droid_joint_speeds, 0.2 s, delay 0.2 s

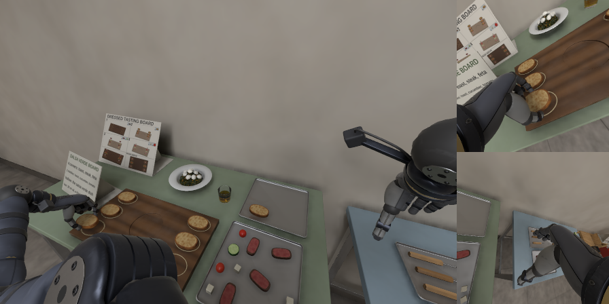R joints 106 10 -82 99 -110 97 -94, 505 58 328, 0 0 -100, 100 0 0, 96, tips 15 -12 123, 21 106 124, 4 106 125, -13 107 122, -28 104 102. L joints -50 33 96 67 81 -85 -51, -18 745 67, 7 -12 -99, -86 -51 0, 32, tips 15 -14 125, 15 -76 126, 6 -45 64, -10 -42 57, -22 -42 52. Torso joints 733. Base. Camera 107 70 619, 54 67 -51, 78 -63 0

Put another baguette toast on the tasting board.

[0.00, 0.01, 0.00, 0.01, 0.00, 0.00, 0.00, 0.00, 0.000, 0.000, 0.000, 0.000, 0.000, 0.000, 0.000, 0.000, 0.000, 0.000, 0.000, 0.000, 0.000, 0.000, 0.000, 0.09, -0.02, -0.10, -0.10, -0.02, 0.06, -0.17, 0.83, 0.000, 0.000, 0.000, 0.000, 0.000, 0.000, 0.000, 0.000, 0.000, 0.000, 0.000, 0.000, 0.000, 0.000, 0.000, 0.000, 0.000, 0.000, 0.00]
